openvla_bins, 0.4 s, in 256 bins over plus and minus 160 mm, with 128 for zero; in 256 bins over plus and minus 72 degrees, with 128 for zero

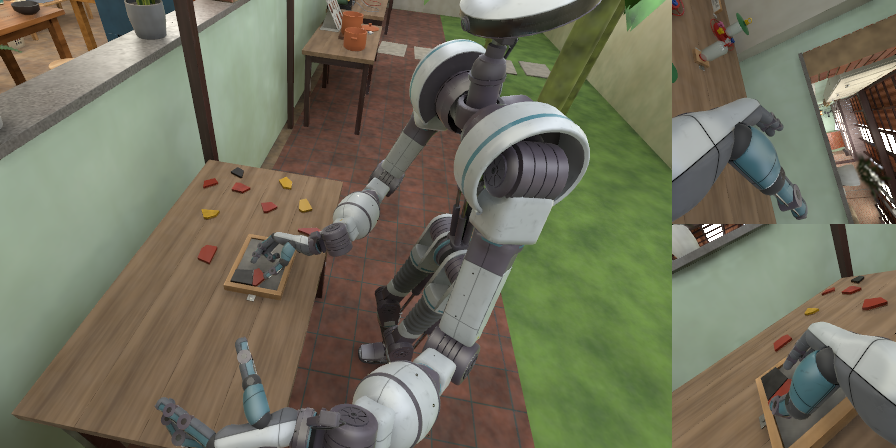R -232 131 1124, -70 71 -7, -63 -56 54, 34, tips 21 21 154, 22 95 155, 9 54 92. L -213 251 589, -65 -64 41, 76 -57 32, 119, tips 21 13 152, 30 -130 154, 6 -130 154. Base. Camera 949, 9 -73 -68

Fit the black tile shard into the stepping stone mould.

113 80 149 135 129 119 100 129 121 128 129 134 128 128 128 128 128 128 128 128 128 128 255 128 128 128 128 128 128 128 128 128 128 128 128
